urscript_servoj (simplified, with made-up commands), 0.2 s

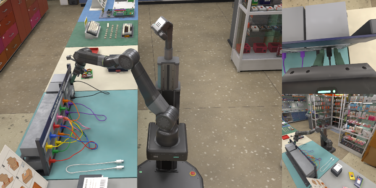R joints 111 41 48 14 64 -29, -210 -657 157, 4 -50 -87, -100 -8 0, 28. Torso joints 315. Base. Camera 1596 -13 1228, -83 -8 -54, -8 100 -3
servoj([1.9397, 0.7207, 0.8301, 0.2455, 1.1254, -0.5038])
rq_move(191)
set_torso([0.315])
set_base([0.000, 0.000, 0.0000])

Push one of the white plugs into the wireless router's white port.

servoj([1.9443, 0.6837, 0.8424, 0.2439, 1.1480, -0.5129])
set_base([0.000, 0.000, 0.0002])
